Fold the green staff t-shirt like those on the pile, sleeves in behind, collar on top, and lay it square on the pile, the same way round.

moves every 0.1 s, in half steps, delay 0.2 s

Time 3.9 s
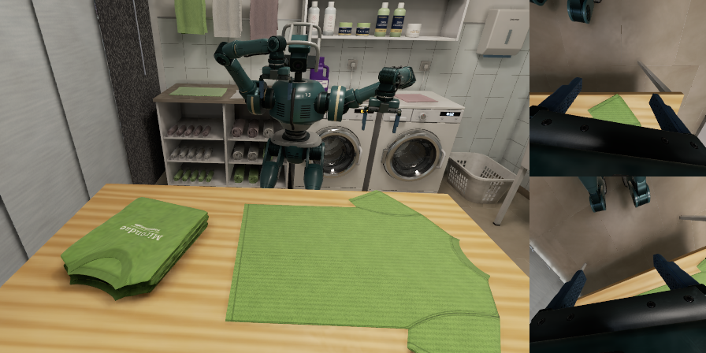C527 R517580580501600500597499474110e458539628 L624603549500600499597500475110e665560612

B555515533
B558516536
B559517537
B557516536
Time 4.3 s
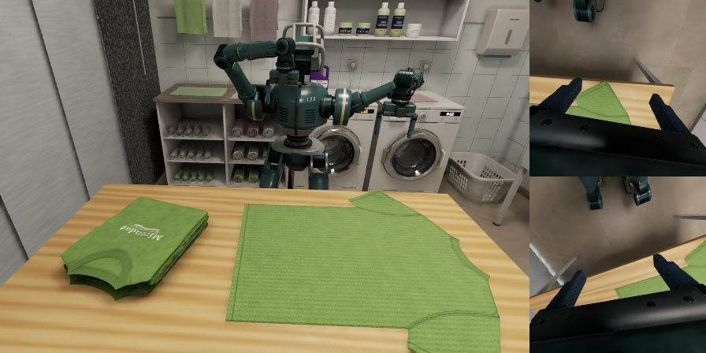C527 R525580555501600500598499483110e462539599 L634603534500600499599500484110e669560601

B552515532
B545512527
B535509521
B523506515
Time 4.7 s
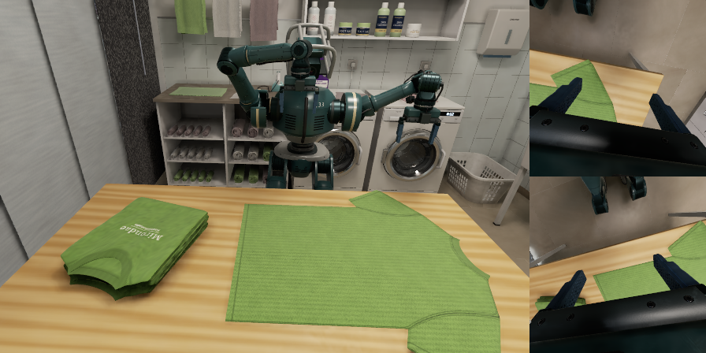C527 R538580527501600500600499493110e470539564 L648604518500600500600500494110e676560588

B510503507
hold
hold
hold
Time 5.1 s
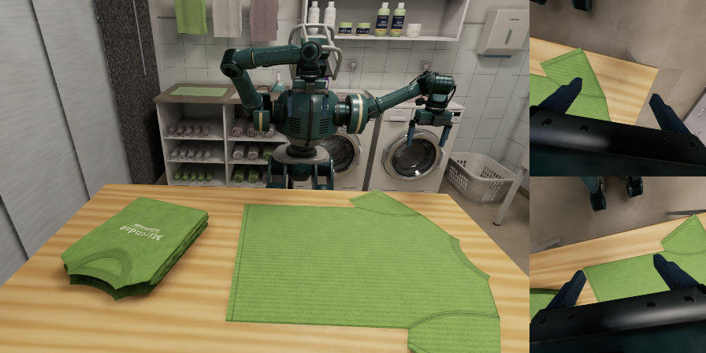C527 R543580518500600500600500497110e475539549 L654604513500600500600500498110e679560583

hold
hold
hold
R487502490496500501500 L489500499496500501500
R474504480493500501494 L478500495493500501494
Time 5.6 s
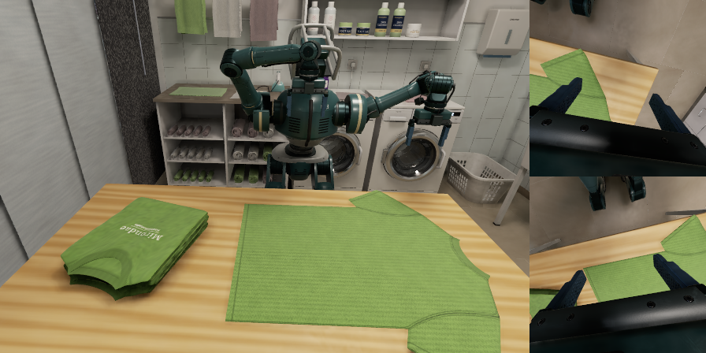C527 R542580519501600500600499497110e475539550 L653603513500600499600500498110e679560583

R463506473489500499500 L469500494489500499500
R458506470487500500490 L465500492487500500492
R453506466486500501500 L461500493486500501500
R449506461483500501495e461510515 L458500492484500502495
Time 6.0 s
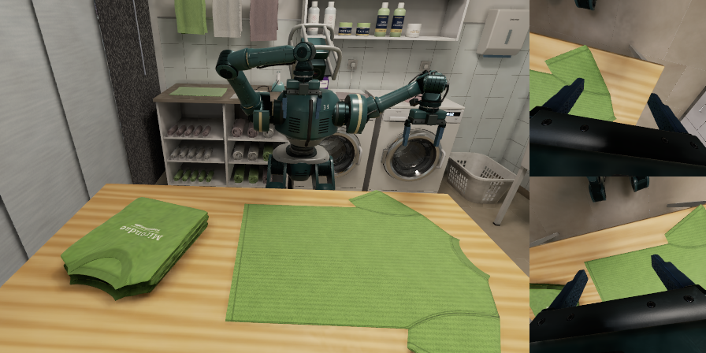C527 R537581515501600495600499497104e471541550 L649603512500600494600500498104e679560583

R446508461483500501500e461510518 L454498490483500501500
R446506461483500501496 L454498490483500501496
R445508459483500501500 L454500490483500501500
R444508458483500501496 L454500490483502501495
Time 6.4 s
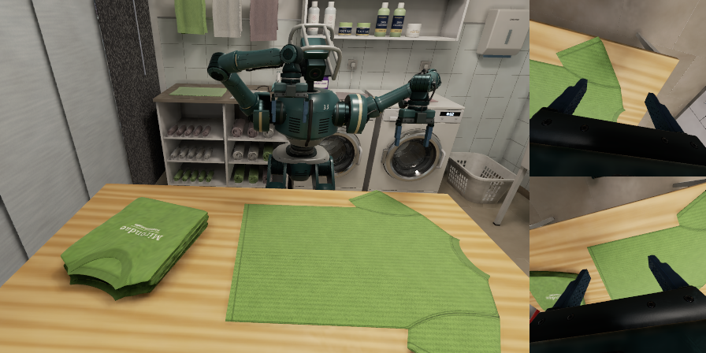C527 R526582507500599483600499497095e462543553 L640603510499598482600500498095e678558584

R445506459483500501500 L457500491483502501500
R449506461483500501496 L459498490483500501497
R453506466484500502500 L460498491486500501500
R457504468486500501497e474512516 L464498493487500500497
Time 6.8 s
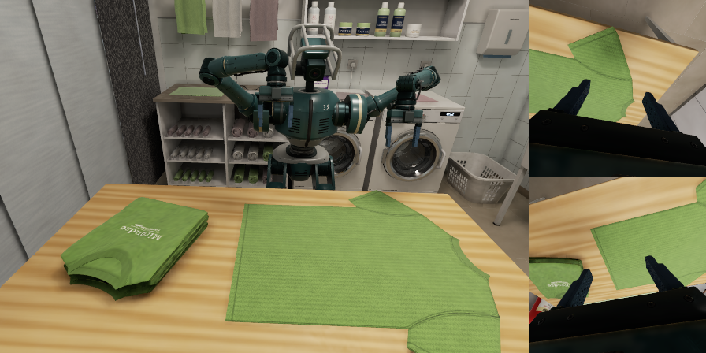C527 R513584497500595469600499497083e454548555 L629603508499595468600500497083e677556584

R463504473487500500500 L469500494488500502500
R471502480490500500500 L476500496491500502500
R483502488 L486500498
L494500499497500500500
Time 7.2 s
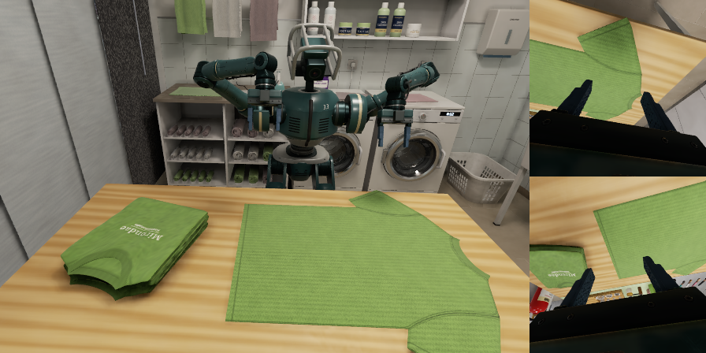C527 R505585491499592460600500497079e447551558 L622603506499592460600500498080e674552583

L500500500
R500500500
hold
hold
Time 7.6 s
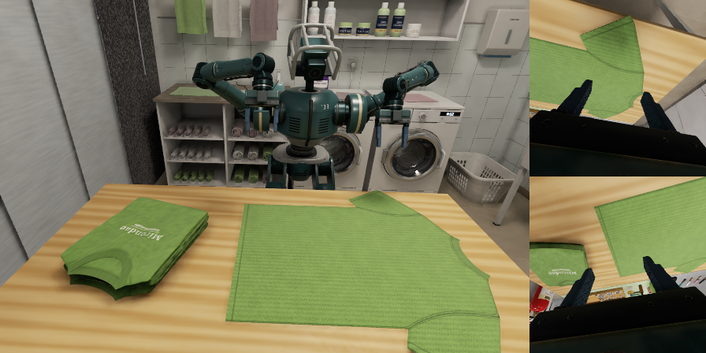C527 R502585489499591458600500497079e446553559 L620603506499591458600500498080e673551583

R499520498500500500497 L499514498500500500497
R496544495 L497532500
R495562494500500500496 L497544500500500500495
R495568494500500500492 L497550500500500500491
R494574492e486522496 L497556500
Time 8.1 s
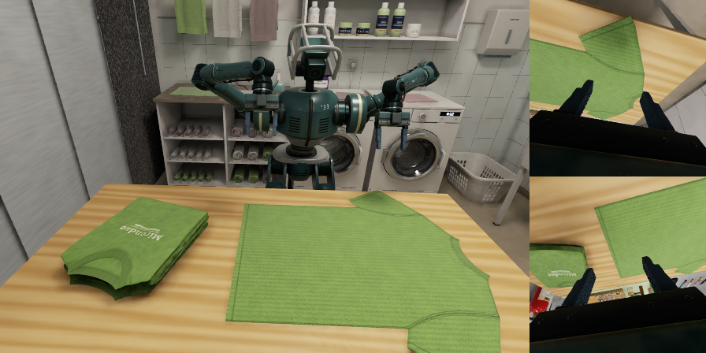C527 R502590489499591458600500497076e445554558 L620606506499591458600500498077e674551582

R494582492500500500494e488524494 L496560498500502500495
R494588492e488528492 L496562498
R493590491499500498495 L494566499500500500495
R493590491 L494566499
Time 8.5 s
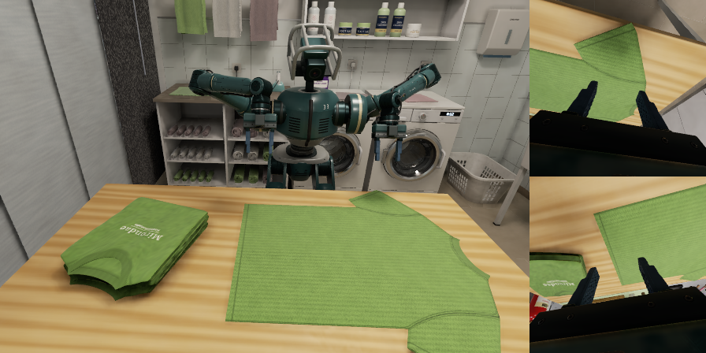C527 R501606487499591458600500497062e442560556 L619618505499591458600500497063e674553579

R492590493500500500495 L496566501500500500495
R494586492 L496564501
R494582492500500500496e499524483 L496560498501500502496
R494578492e500522484 L496556498
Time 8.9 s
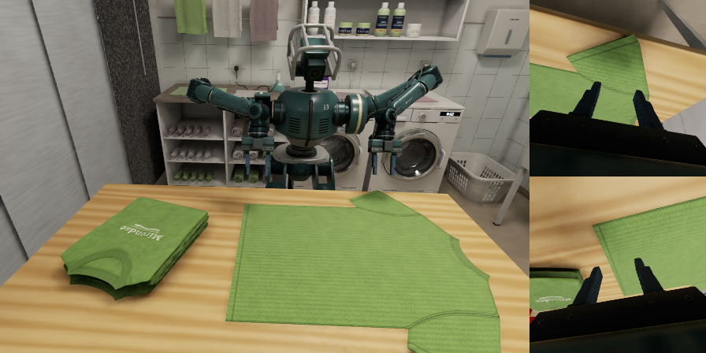C527 R499627485499591458600500497052e440567553 L618633505499591458600500497053e673554572

R495572494e502524483 L497552500500500500497
R495562494 L497546500
R495548497 L497536500
R496528498 L498520501
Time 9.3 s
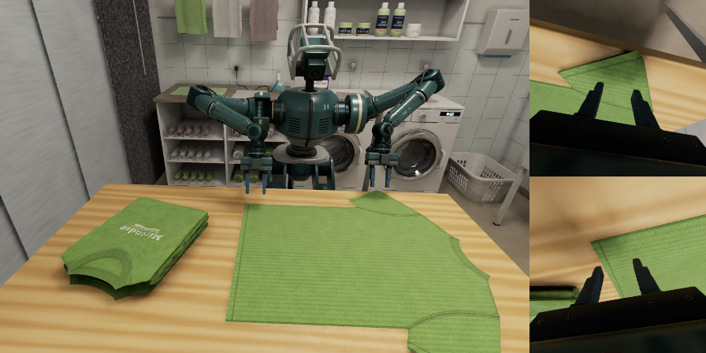C527 R498644484499591458600500497048e440573550 L617646505499591458600500497046e671556564

R499508498500500500497
R500500500
hold
hold
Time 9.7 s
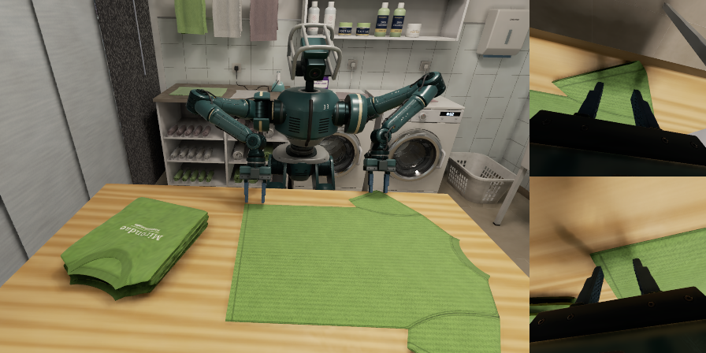C527 R497651483499591458600500497046e440576548 L617651505499591458600500497046e671558560

hold
R500500500
R500504500 L502504499
R500506500 L502506499
R500508500 L500508500
R500506500 L500508500
R500506500 L500506500
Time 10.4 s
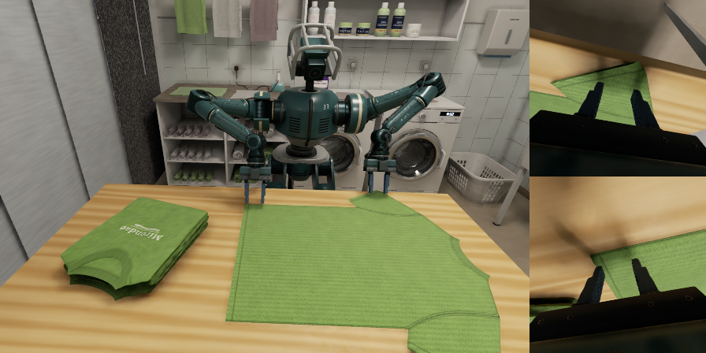C527 R497651483499591458600500497045e440576548 L617651505499591458600500497046e671558560

R500506500 L500506500
R500508500 L500506500
R501508502e494516499 L500506500
R501506502e493520501 L500508500
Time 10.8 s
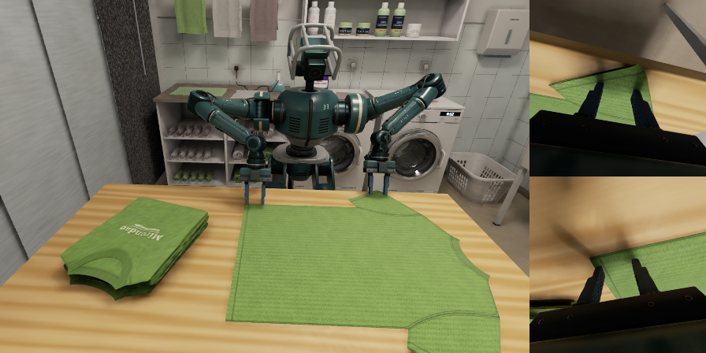C527 R497653483499591458600500497045e440577547 L617653505499591458600500497046e671559559

R498506501 L498508501
R500506500 L500506500
R500498500 L500500500
hold
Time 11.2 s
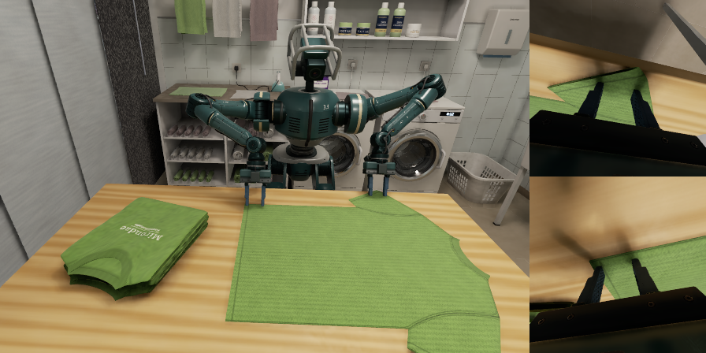C527 R497654483499591458600500497045e439580547 L617654505499591458600500497046e671560558

hold
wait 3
R500502500
R500504500 L498504501
R500506500
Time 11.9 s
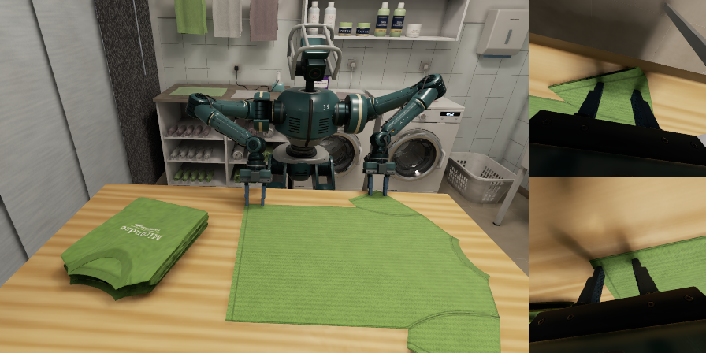C527 R497654483499591458600500497045e439580547 L617654505499591458600500497046e671560558

R500506500
R500506500 L500506500
R500508500
R500508500500500500500
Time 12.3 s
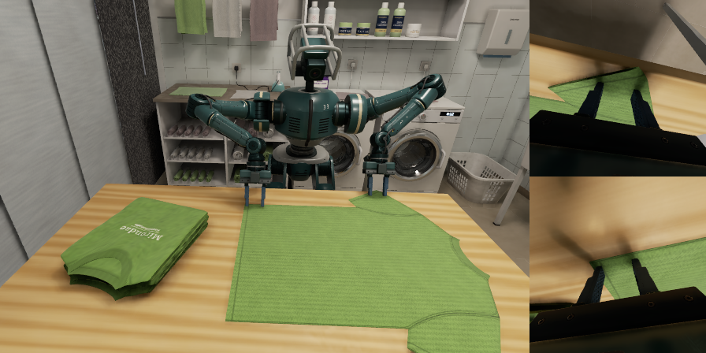C527 R497655483499591458600500497045e439580547 L617654505499591458600500497046e671560558

hold
hold
hold
R500508500500500500494 L501504502500500500494
hold
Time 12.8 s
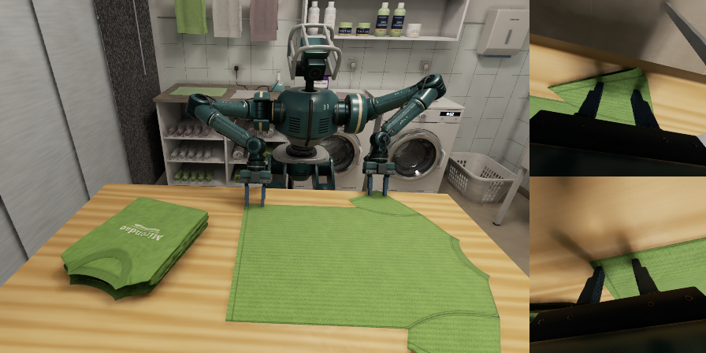C527 R497655483499590457600500497045e439580547 L617654505499591458600500497046e671560558

R503506500503500500492 L500506500501500502492
hold
R503508500500500500496 L502506499502500499496
R503508500500500500500
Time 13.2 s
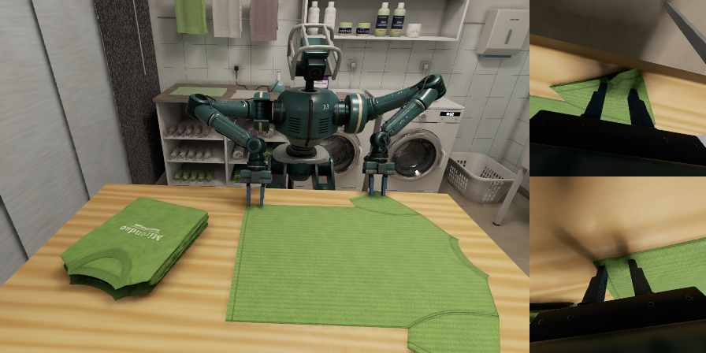C527 R498655483499590457600500497035e440580547 L617654505498590457600500496035e671560558

R504508502502500499495 L500506500501498502495
L500506500501498502500
R503506500503500500495 L501506502502500499494
R504508502
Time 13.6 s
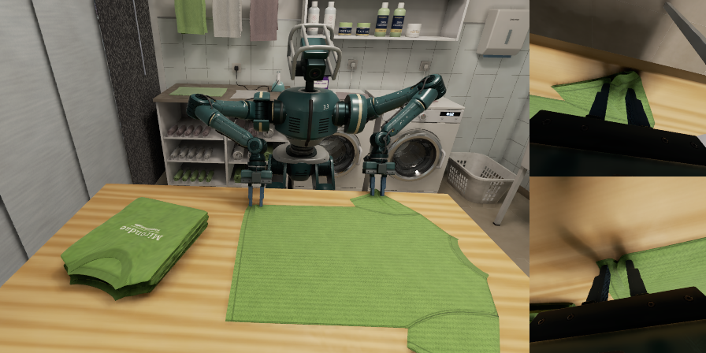C527 R498655483499590457600500497026e440580547 L617654505498590457600500497027e671560558

R503508500500500500495 L500506500501500502496
R503508500
R503508500503500500495 L503506500502500499494
R504508502
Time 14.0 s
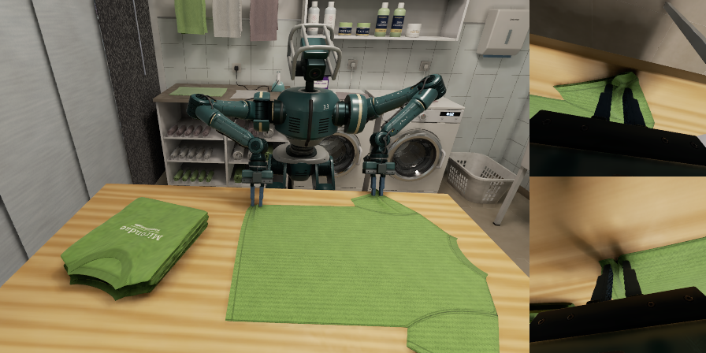C527 R499655483499590457600500497017e440580546 L617654505498590457600500497018e671560558

R504508502502500499496 L502506499500498500496
hold
R503506500500500500497 L501506502503500500497
R504508499
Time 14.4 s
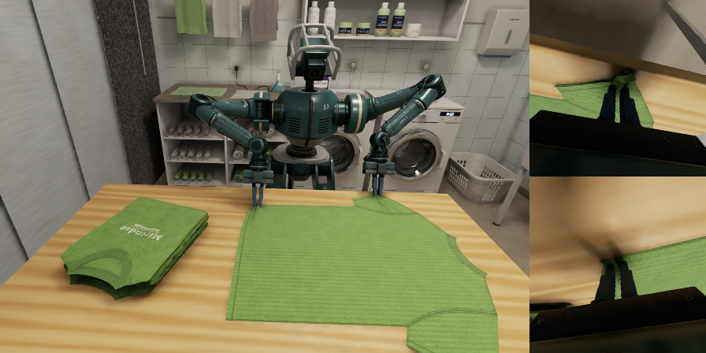C527 R500655483499590457600500497010e441580546 L617654505499590457600500497008e671560558

R504508499
R504508502503500500500
R504506502
L501506502500500500490
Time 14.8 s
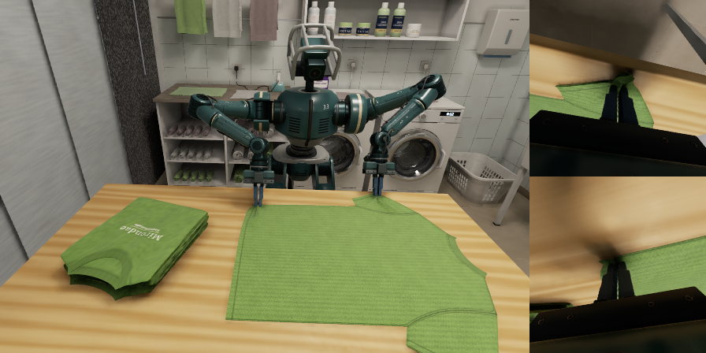C527 R500655483498590457600500497005e441580545 L617654505499591458600500497004e671560558

R501508502502500499495
hold
hold
hold
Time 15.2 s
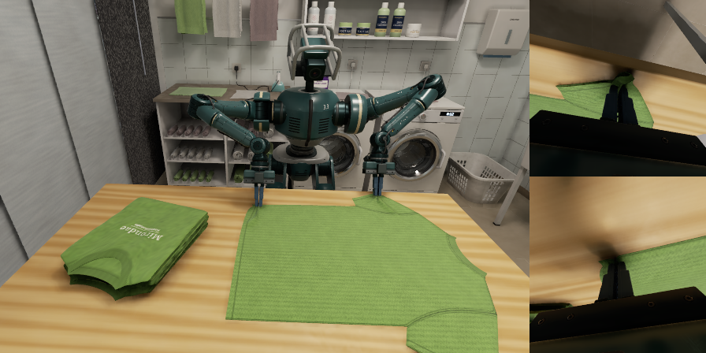C527 R501655483499590457600500497003e442580545 L617654505498590457600500497004e671560558

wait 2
R500502503503500500500 L501500502504500499500
R501496507506500501500 L502494506507500499500
R500490510507500499500 L502488509507498499500
R500484510507500499500 L500486510507498499500
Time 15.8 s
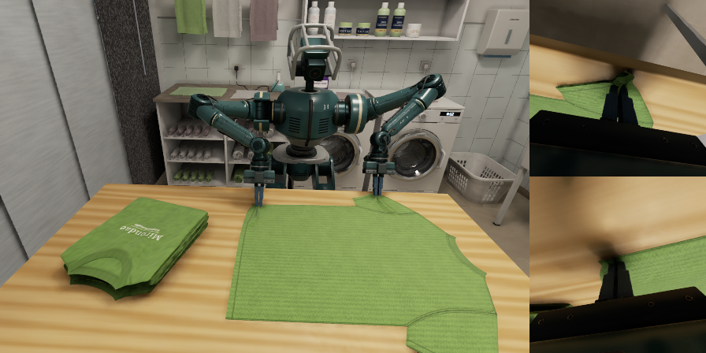C527 R501655484499591458600500497002e442580545 L617654505499591458600500497004e671560558

R499488511510500500500 L500488513507500499500
R498494514510500500500 L500490513510500500500
R501496517510500500500 L501494517512500498500
R502496519510500500500 L499494518512500498500
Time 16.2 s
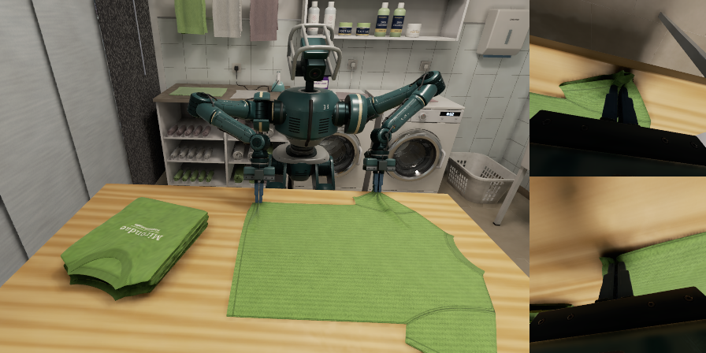C527 R501652486499593464600500497002e441578546 L617651508499593464600500497004e670557560

R501498520513500500500 L501496520513500500500
R500498523513498500500 L502498522513500500500
R501498524513500500500 L501498524512500498500
R500498526513500500500 L501496527512500498500
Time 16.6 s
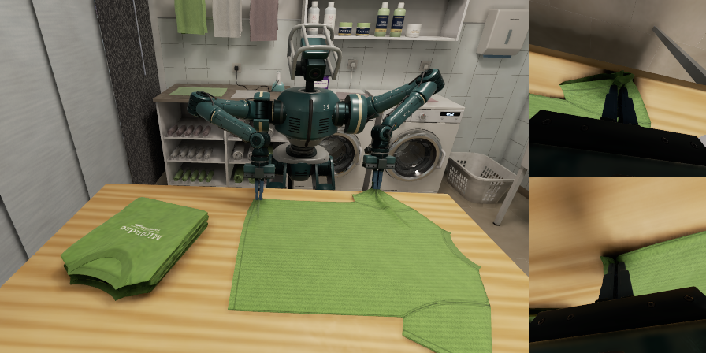C527 R501652490499596472600500497002e441578546 L617650512499596473600500498004e669555562

R500500526512500498500 L501496527513500500500
R501500527510500500500 L501498527511500501500
R501500527510500500500 L503500526510500500500
R500500526510500500500 L501500524510500500500
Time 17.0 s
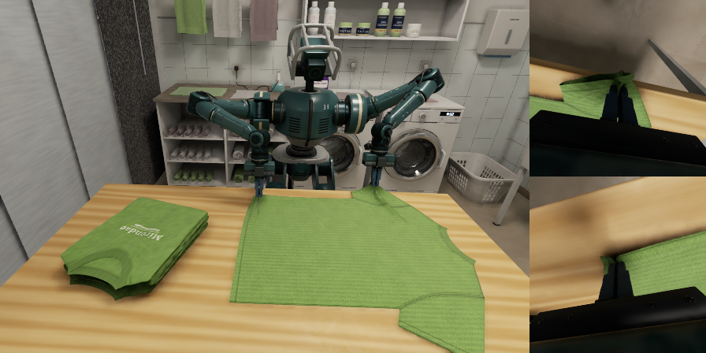C527 R501651495500598480600500497002e441577547 L617649517500598480600500498004e670555563

R500500526510500500500 L500500526510500500500
R501500524510500500500e501492502 L501500524509502498500
R501500520508500501500 L501500520507502499500
R501502517506500501500 L501500517507500499500
